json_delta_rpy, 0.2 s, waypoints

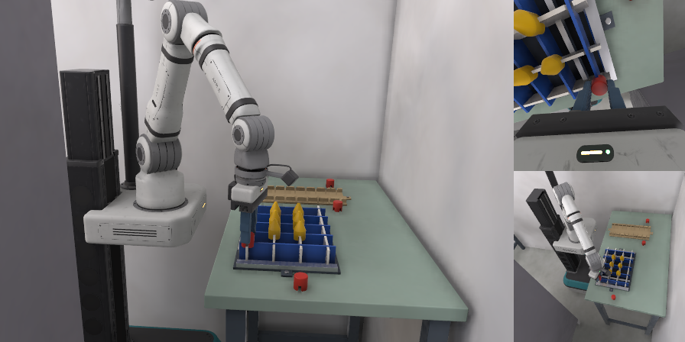R 358 -366 69, -3 1 -100, -24 -97 0, 27. Camera 423 -1237 458, -6 96 -27, 100 6 2

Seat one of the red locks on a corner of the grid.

{"arm": {"position": {"x": 0.1, "y": 0.0, "z": -4.2}, "grip": 0.00}}
